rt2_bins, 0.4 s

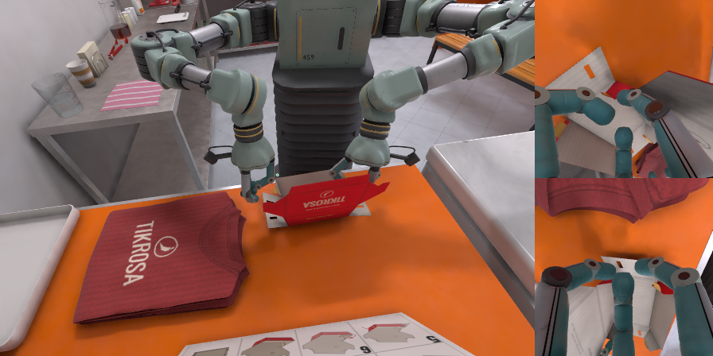R 566 -149 90, 23 6 -97, -94 26 -21, 24, tips 0 -19 140, 20 11 147, 16 -10 109. L 541 84 64, 44 -12 -89, 87 30 39, 10, tips 0 -1 146, 17 -9 108, -17 -10 108. Base. Camera 943 -43 571, -66 -14 -74, -12 99 -8

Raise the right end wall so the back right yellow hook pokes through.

0 128 128 128 128 128 128 48 128 82 135 165 149 130 70 162 162 128 128 128 128 128 128 236 128 128 128 128 128 128 128 128 128 128 128 128
